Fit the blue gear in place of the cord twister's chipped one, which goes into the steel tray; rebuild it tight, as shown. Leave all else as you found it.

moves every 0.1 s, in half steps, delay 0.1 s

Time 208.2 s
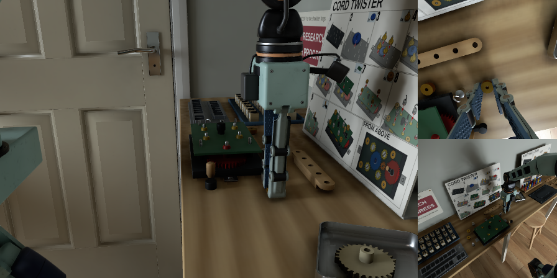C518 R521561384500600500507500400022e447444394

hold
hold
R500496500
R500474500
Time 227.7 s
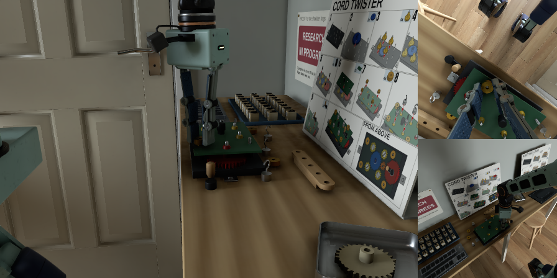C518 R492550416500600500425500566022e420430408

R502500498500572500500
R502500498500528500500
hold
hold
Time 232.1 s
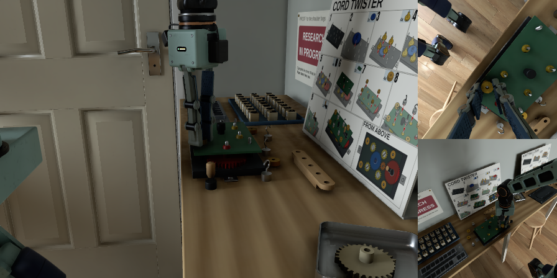C518 R492550416500600500562500578022e423430395

R500500500500612502500
R500500500500612502500
R500500500500612502500
R502500500500610502500
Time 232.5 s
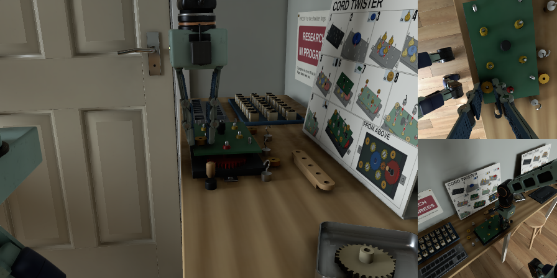C518 R492550416500600500600500505022e422430398

R502500500500612502500
R502500500500612502500
R502500500500612502500
R502500500500612502500
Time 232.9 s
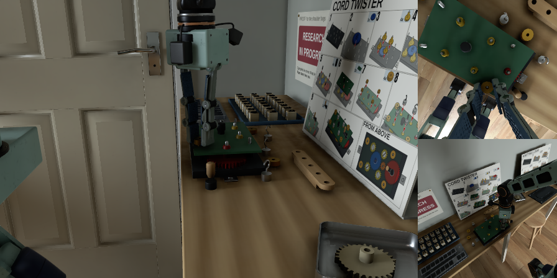C518 R492550416500600500570500429022e421430400

R504500500500610500500
R504500500500610500500
R504500500500614500500
R504500498500612502500
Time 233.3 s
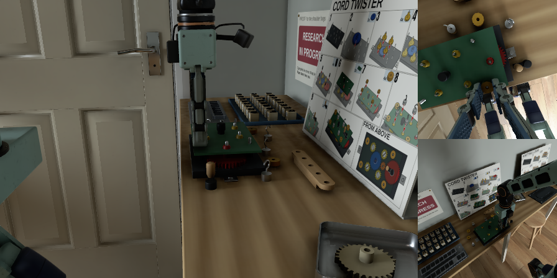C518 R492550416500600500493500400022e421430402

R504500498500610502500
R504500498498612500500
R504500498498612500500
R504500498498612500500
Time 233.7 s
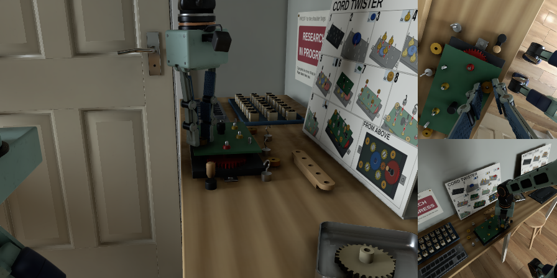C518 R492550416500600500421500439022e421430404

R504500498498610500500
R502500496498610500500
R502500496500612502500
R502500496500610502500
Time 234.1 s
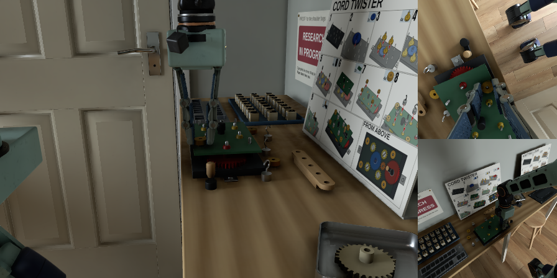C518 R492550416500600500402500519022e420430406

R502500498498610502500
R502500498498612502500
R502500498498592500500
R502500498500550500500
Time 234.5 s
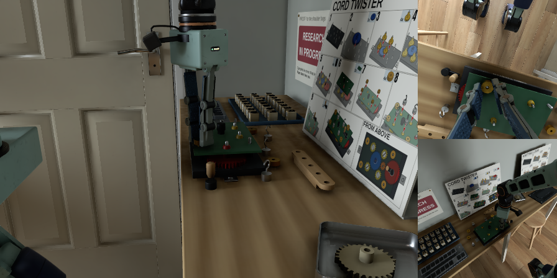C518 R492550416500600500448500585022e420430409

R502500498500514500500
hold
hold
R500500498500500500512
hold
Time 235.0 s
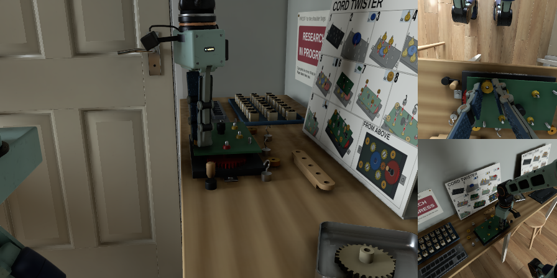C518 R492550416500600500460500592022e420430410

hold
R500500500500498500500
R500500500500482500500
R500500500500442500500
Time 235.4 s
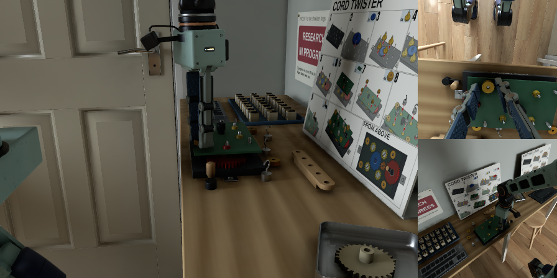C518 R492550416500600500460500592034e420430409

R500500500500410500500
R500500500500398498500
R500500500500396498500
R500500500500396500500
